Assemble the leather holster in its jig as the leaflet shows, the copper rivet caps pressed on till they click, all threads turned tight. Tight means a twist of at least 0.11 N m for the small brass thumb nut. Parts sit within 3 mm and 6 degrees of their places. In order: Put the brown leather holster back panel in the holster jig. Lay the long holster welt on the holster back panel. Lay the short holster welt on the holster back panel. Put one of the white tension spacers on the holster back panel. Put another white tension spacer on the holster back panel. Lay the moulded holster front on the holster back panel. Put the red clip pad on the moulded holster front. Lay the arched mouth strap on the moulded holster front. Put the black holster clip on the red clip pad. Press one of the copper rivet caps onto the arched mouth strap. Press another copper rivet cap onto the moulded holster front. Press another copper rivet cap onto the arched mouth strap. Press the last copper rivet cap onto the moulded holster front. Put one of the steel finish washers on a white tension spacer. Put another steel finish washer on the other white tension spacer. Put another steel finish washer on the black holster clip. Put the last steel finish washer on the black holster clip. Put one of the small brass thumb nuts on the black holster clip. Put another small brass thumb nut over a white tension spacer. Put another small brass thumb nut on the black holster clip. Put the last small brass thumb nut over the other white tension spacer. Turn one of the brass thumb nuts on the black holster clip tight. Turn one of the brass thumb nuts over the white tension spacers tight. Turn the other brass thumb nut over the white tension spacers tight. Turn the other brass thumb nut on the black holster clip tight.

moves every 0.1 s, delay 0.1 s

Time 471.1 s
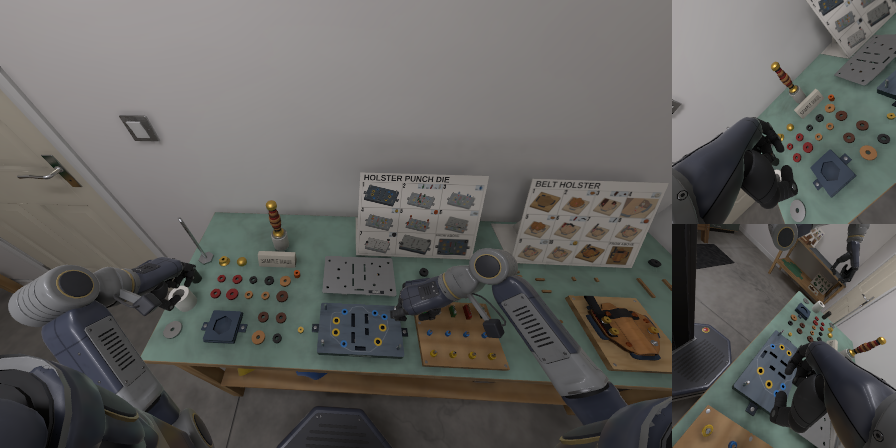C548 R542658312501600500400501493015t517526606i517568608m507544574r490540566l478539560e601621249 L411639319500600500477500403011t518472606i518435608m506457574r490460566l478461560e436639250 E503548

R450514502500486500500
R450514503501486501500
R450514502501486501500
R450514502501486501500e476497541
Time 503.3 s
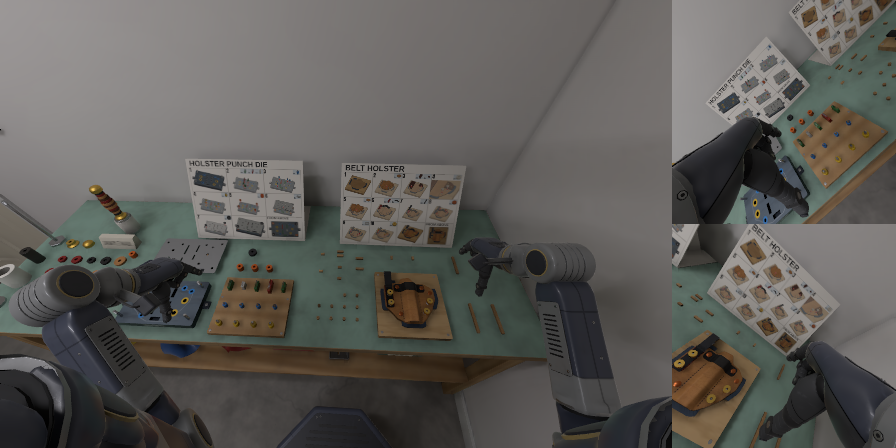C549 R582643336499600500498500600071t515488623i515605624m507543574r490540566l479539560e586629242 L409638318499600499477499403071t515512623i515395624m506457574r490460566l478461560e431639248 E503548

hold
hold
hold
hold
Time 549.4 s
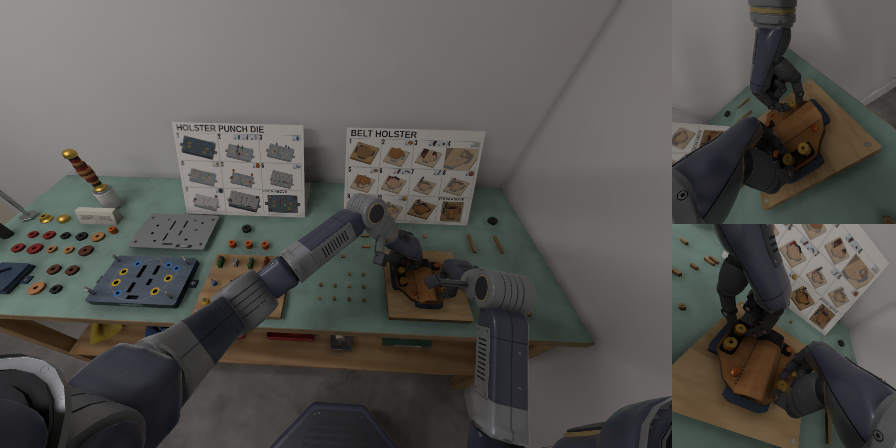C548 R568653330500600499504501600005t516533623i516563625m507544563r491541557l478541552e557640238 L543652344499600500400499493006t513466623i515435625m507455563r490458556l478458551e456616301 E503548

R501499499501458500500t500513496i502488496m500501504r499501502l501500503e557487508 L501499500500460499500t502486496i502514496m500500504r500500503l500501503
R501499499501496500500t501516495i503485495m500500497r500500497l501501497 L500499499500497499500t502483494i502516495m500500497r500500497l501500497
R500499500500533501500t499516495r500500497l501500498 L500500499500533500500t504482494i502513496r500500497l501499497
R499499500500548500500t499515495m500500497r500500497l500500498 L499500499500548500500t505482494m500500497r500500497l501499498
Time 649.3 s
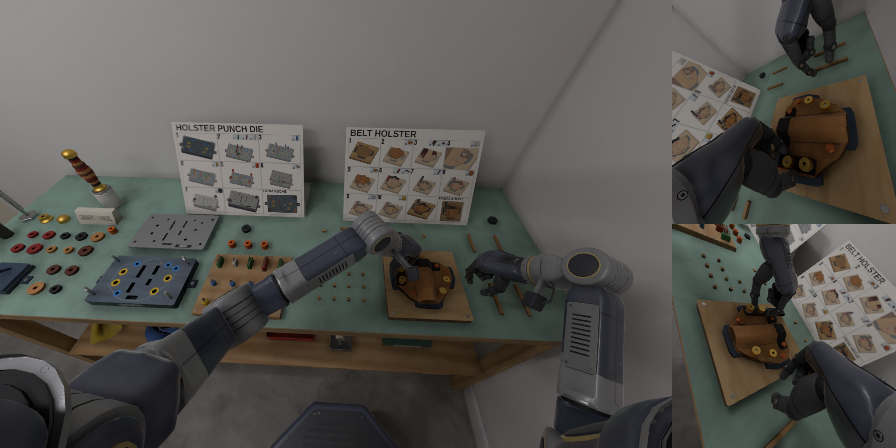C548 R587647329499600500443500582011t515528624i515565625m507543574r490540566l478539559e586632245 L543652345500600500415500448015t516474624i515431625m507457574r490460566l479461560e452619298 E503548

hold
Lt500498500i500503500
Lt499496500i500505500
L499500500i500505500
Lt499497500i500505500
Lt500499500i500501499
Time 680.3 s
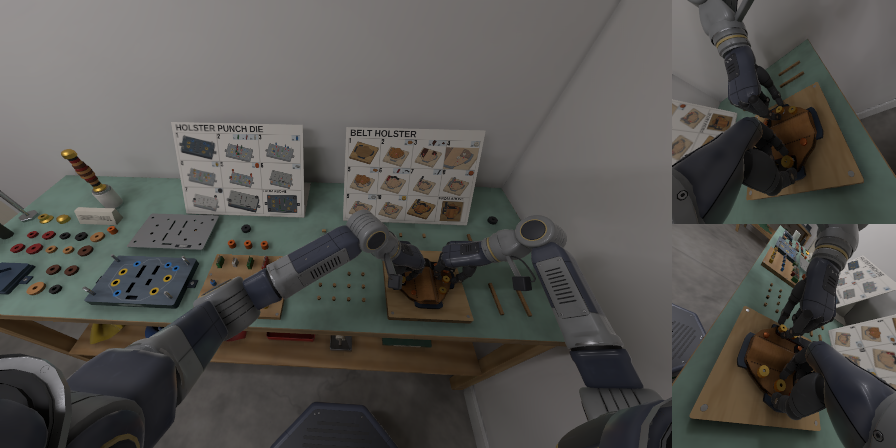C548 R572653337500600500403500522011t514528624i515565625m507543567r490540560l478540554e603617258 L542652336500600500405500469010t515472624i515435625m507457569r491461562l479461555e448617301 E503548

R499499499500451500500t501508498i500495499m500501504r500501503l500500503e503470546 L500500499500451500500t500493499i501506499m500500502r499499501l500499502
R499499499500473500500t500501500i499500500m500501502r500500501l500500501 L499500499t500499500i500499500m500500502r499500501l500500501
R499499499500514500500t500505499i500496499m500501500 L499499498501513500500t500495499i500503499m500500501r500500499l501500500
R499500498500541500500t500509498i501492498m500500497r500500497l501501498 L499500499500541501500t501491497i501507498m500500497r500500497l501500498
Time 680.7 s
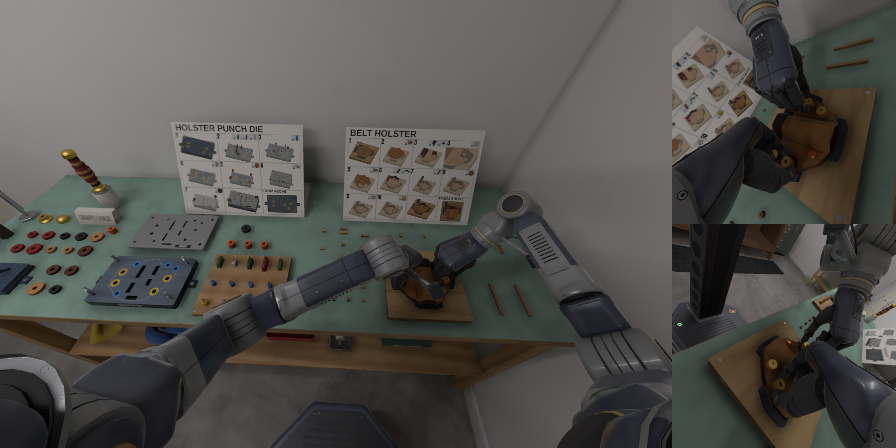C548 R572653337500600500403500475006t515532624i515564625m506543574r490540565l478539559e605607274 L543652336500600499430500429006t515468624i516437625m506457574r490460565l478461559e452622295 E503548

R499499498501549500500t501512497i502489497e495526457 L498500500500549501500t501489496i501510497m500500497
R498499499500549500500t503511496m500500497l501501497 L498499500500549500500t500489496m500500497r500500497l501500497
R498499500500549500500t504512496i502490497m500500497r500500497l500500498 L499499501500549499500t499490497m500500497r500500497l501500498
R498499500500549500500i501490497m500500497l500500498 L499499501500550499500i502509497m500500497l500500498
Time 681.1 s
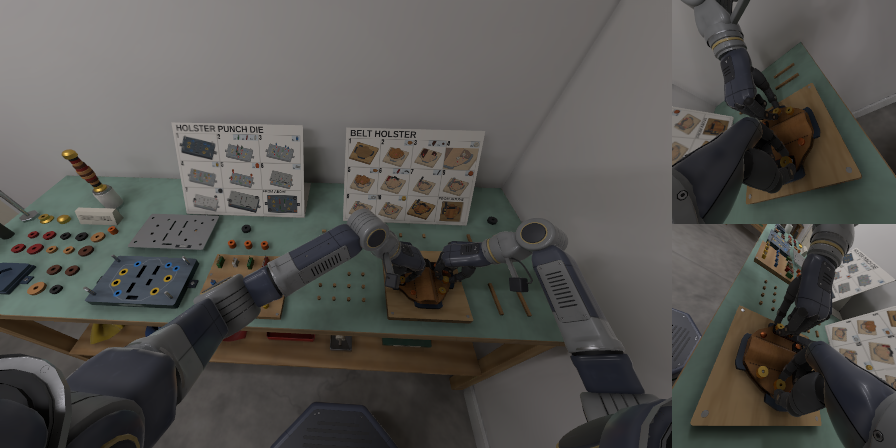C548 R572653338500600499411500546003t513534624i516561625m506544570r490540562l479540556e602618257 L542652336499600500400499493002t517465623i516439624m506456571r490460562l479461556e448616302 E503548

R498499500501549500500t502506499i500495499m500500499r500500499l500500499 L500498501500550499500t499495499i501504499m500500499r500500499
R498499500501547499500t500501500i500501500m500500502r500500502l500500501e468523478 L500499501499548500500t499500500i500499500m500500502r500500502l500500501
R498499500500540499500t500499500i500502500r500500502 L500499500499542499500t499501500i499498500r500500502
R498499500500510500500t501498500i500503500 L500498499499511499500
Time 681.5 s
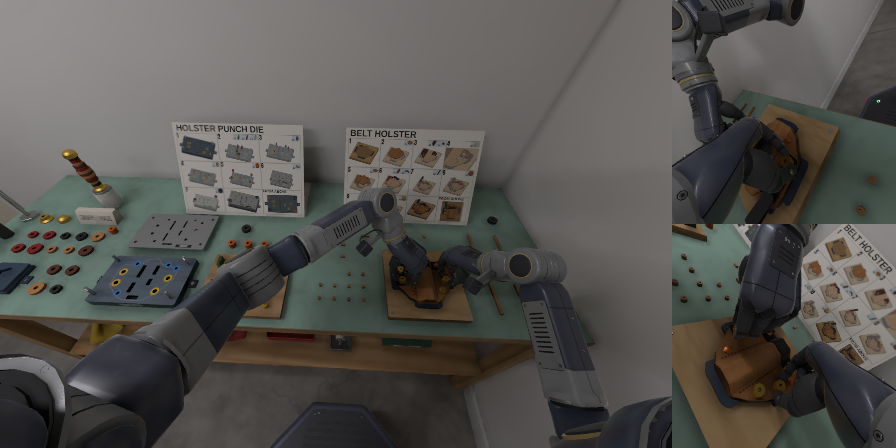C548 R572653338500600500464500593005t512532624i516561625m507544569r490540562l479540556e590629244 L542652337499600500421499561004t518467624i516438624m507456570r490460562l479461556e461604310 E503548

R498500499500475500500 L500498499500476500500
R499500498500458499500i500501500 L499499498500459500500
R499499498500452499500i500499500 L499499498500453499500e469534480
R500499499500450500500t501498500i499500500m500500501r500500501l501500501 L499499498500450500500
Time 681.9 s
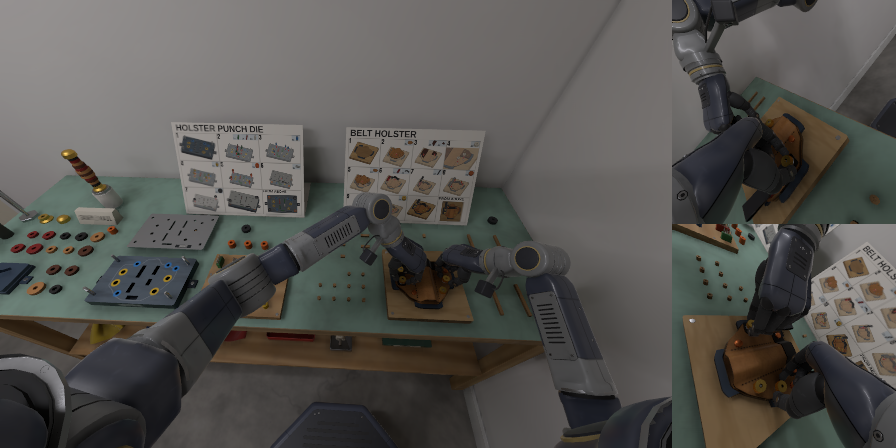C548 R572653337500600500433501575008t513531624i516563625m507544570r490540562l479540556e594626246 L542652336499600500404499529006t516468624i515437624m507456571r490460562l479461556e456608307 E503548

R500499500500450501500t500498500 L499498499500450500500
R500499500500450501500t501502500i499501501m500500504r500500503l500499503 L500498499500450500500t499500501i500497501m500500504r500500504l500500503
R500499499500450500500i500500501 L500499499500450500500t499498499i500501500m500500503r500500503
R500498499501450500500t501501500i500501500r500500502e503470546 L499500498500450500500t500492498i501506499m499500500r500499500l500500501
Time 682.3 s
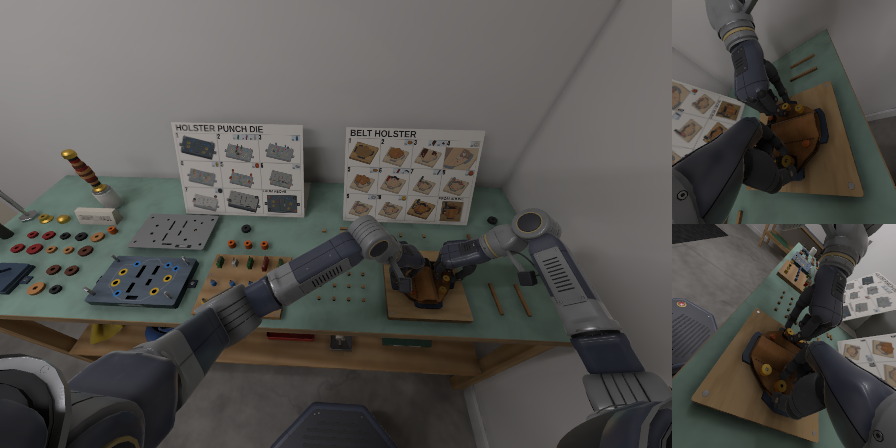C548 R572653337500600499400500506008t514530624i515564625m507543573r490540565l479539559e604614262 L542652336500600499411499454007t516468624i515435625m507457573r490460564l479461558e449620298 E503548

R499498500501469500500t501502499i500497499 L499499498501469500500t501487496i502512497m500500497r500500497l501500497
R499499500500510500500t501507498i501492498m500500498r500500499l500500499 L499499499501509500500t501489497m500500497r500500497
R499500498500540500500t501511497i502488497m500500497r500500497l501500497 L499500499500539501500i501509497m500500497r500500497
R499500498500549500500t502512497i502489497m500500497e497527456 L499500499500549501500m500500497r500500497l500500498
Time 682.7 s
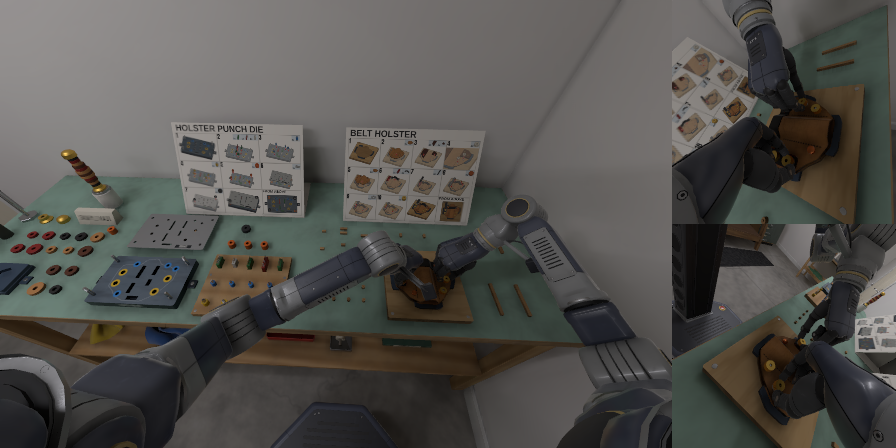C548 R572653338500600500401500490005t514532624i516561625m507544573r490540565l478539559e605608271 L542652336500600500420500440002t516465624i516438625m506456571r490460562l479461556e451623294 E503548

R498499499500550500500m500500497r500500497l501501497 L499499499500551500500m500500497l500500498
R498499499500550500500t503512497m500500497r500500497l501501497 L499499500500551499500t501489497m500500497r500500497l500499498
R498500499500551500500m500500497 L499499500499551499500
R498500499500549500500t502506499i501496499m500500499r500500499l500500499 L499499499499549500500t500494499i500504499r500500499l500500499
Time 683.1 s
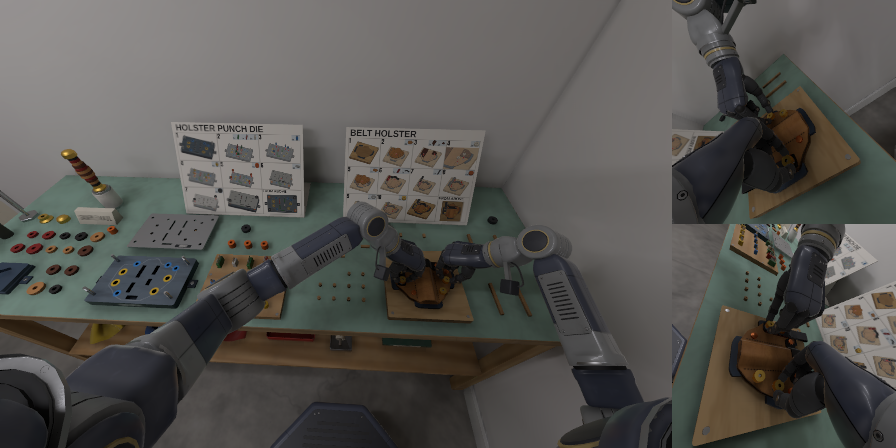C548 R572653338500600499422500562004t514532624i516559625m507544569r490540561l479540555e601620253 L542652336499600500401499512003t516465624i516438624m506456567r491460559l479460554e450615303 E503548

R497499499501546500500t501500500i500501500m500500502r500500502l500499502e469522478 L500499499500547500500t499500500i500501500m500500502r500500501l500501501
R497499499501541499500t501499500i500502500r500500502 L500499499500541499500t499502500i500499500m500500502
R497499500500510499500t501498500i499503500 L500499499500510499500i500498500
R498500500500475500500 L499499499500476500500
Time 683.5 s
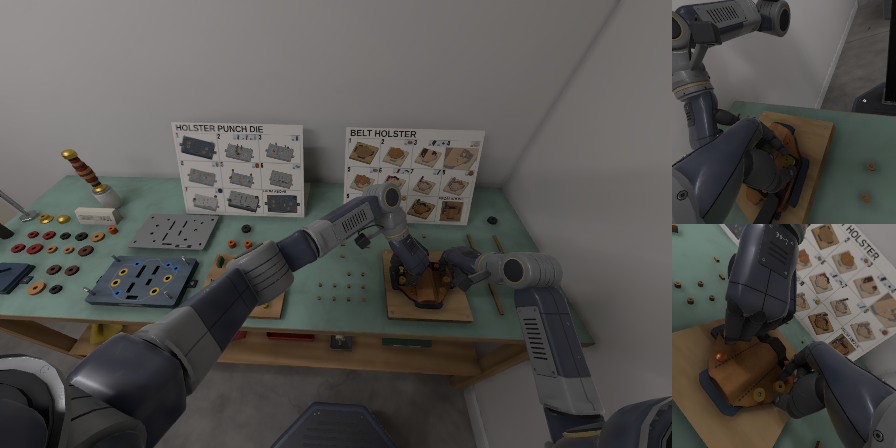C548 R571653338499600500472500596007t513530624i516561625m507544571r491540562l479539556e587631242 L543652336500600500426500567006t516468624i516437625m506456568r491460559l479461554e465601310 E503548

R500500499500458499500 L498500499500458500500
R500499499500451500500t500500499 L499500498500451500500t500502500i500501500r500500501l500500501e469535478
R500499499500448500500 L499499498500449500500
R500499499501449500500 L499499499500449499500i500502500
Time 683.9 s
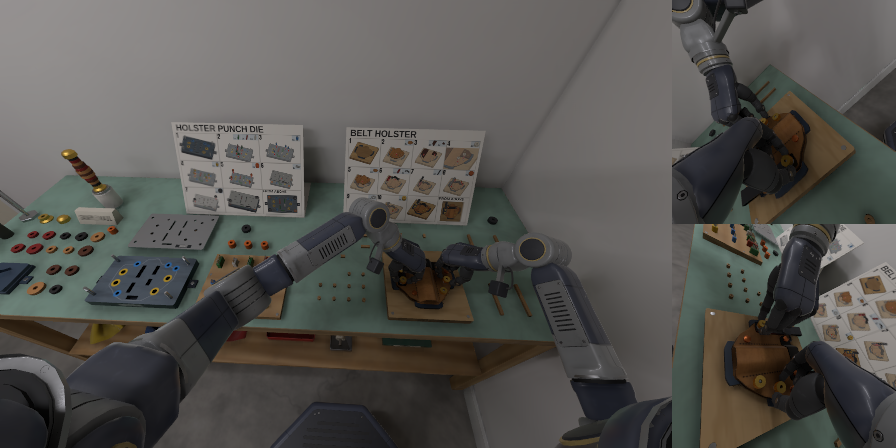C548 R572653338500600499419501559009t514529624i516562625m507544571r491540562l479539556e600622249 L543652336499600500400499509007t515468624i516436625m506456568r491460560l478461555e454613304 E503548

R499499499500449501500t501501501m499500503r499500504l500500503 L499499499500449499500t500499500i500498500m500500506r499500506l501500505
R499499500500450501500t501501500 L499499499500449500500t500496499i500502500r499500505l501500504
R500499500500450500500t501505499i500495499m500500501r500501501l500501501e501471547 L499500499500450501500t501492498i501506498m500500502r500499501l500499501
R500499499500474500500t501501500i500501500m500500501r500500501l500500501 L499500499501473500500t501488497i501511497m500500497r500500497l500500497
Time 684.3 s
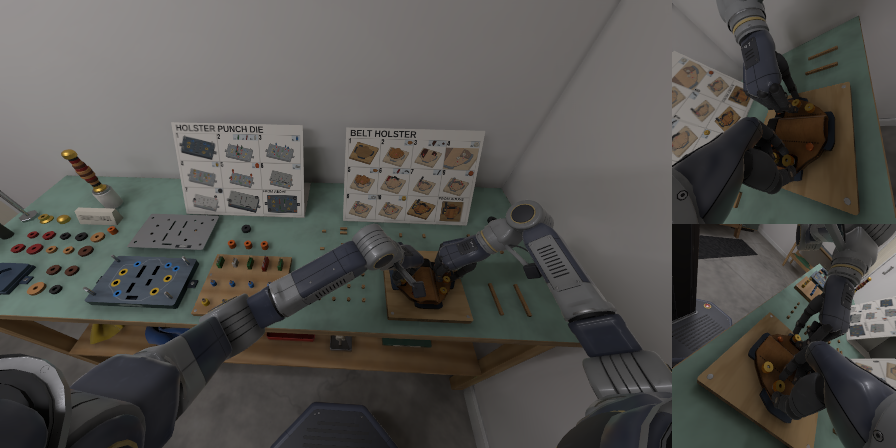C548 R572653338500600500401500485008t515530624i516563625m506544573r490540566l479539559e606610268 L542652336500600499423500437006t515467624i516436625m507457573r490460565l479461559e451623294 E503548

R499499499500516500500t501504499i500497499m500499500r500500499l500500499 L500500499501515500500r500500497l501500497
R499499498500543499500t501509498i501493498m500500497r500500497l500500498 L499499499500543501500m500500497r500500497l501499498
R499499498501550500500t501511497i501490497m500500497l501500497e497526455 L499499499500550501500t501489497m500500497r500500497l501499498
R498499499501551500500m500500497r500500497l501501497 L499500499500551500500i501509498m500500497l500500498
